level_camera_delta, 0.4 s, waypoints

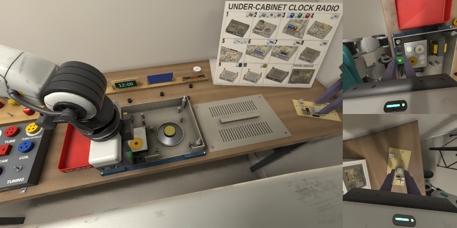R 555 425 333, 0 100 0, -19 0 -98, 37. L -124 403 137, 0 100 0, -20 0 98, 25. Base. Head -10 55. Camera 464, 0 82 57, 100 0 0

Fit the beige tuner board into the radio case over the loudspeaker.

R502500500500501499500 L500500500500500500475
